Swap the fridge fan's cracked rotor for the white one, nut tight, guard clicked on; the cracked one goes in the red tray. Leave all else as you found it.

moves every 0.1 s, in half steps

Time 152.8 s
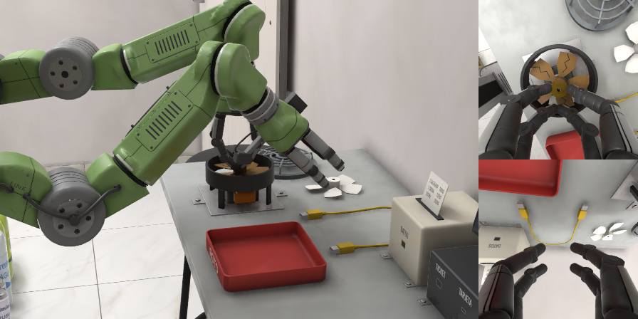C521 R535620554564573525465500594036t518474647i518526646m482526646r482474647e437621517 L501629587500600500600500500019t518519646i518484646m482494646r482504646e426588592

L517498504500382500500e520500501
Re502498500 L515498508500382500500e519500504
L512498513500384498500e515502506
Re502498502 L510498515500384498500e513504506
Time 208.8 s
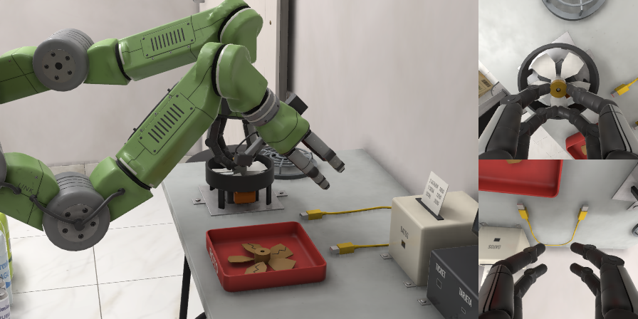C521 R535621554564573524465500594037t518473647i518527647m482527647r482474646e438623518 L499631587500600499590500457017t519516646i518483646m482495641r482505641e423584592

L493496505502538500500e498500502
L493496505500536500500e498500502
L493496505500534500500e500500502
L495496505500532500500
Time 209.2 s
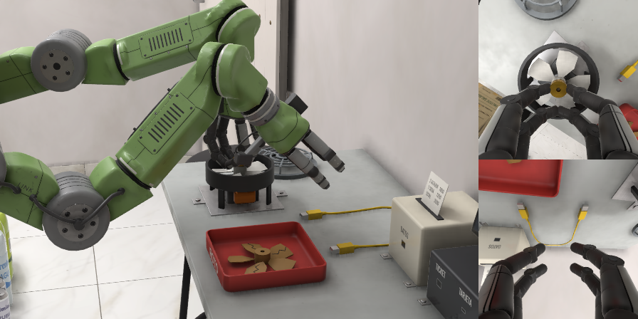C521 R535621554564573524465500594037t518473647i518527647m482527647r482474646e438623518 L498631587500600500576500435018t519517646i518483646m482495641r482505641e423584592

L495496505500528500500
L497496504500520498500
hold
hold
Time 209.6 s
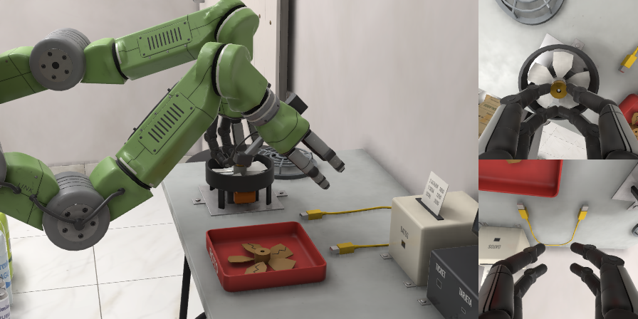C521 R535621554564573524465500594037t518473647i518527647m482527647r482474646e438623518 L498631588500600500566500425018t520517646i518483646m482495641r482505641e422584593

L494496497500502500500
L491496495
L496498499
hold
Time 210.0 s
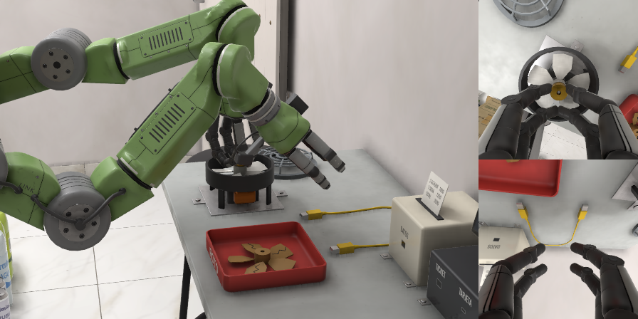C521 R536621554564573524465500594037t518473647i518527647m482527647r482474646e438623518 L498631589500600500565500424016t519516646i518484646m482495641r482505641e422584593

hold
hold
L491496495500500500500t500480491i501528486m500519489r500481489
L491496493500502500500t500497499i500505499m500504499r500496499
Re502498500 L491496493t500501500i500499500m500499500r500501500e504508498
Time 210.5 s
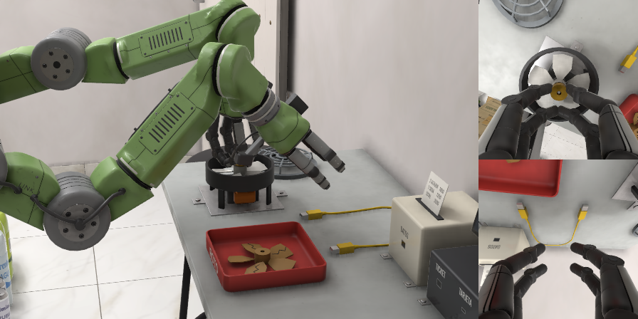C521 R535621554564573524465500594037t518473647i518527647m482527647r482474646e438623518 L498630589500600500565500424017t519517646i518484646m482495642r482505642e422583593

L491496495500502500500t500501500i500499500m500498500r500502500e504510499
L493498495500502500500t500501499i500499499m500497499r500503499e504504499
L496496497500504500500t500501499i500499499e506498499
L496484497t499507499i500493499m500488502r500512502e508492501
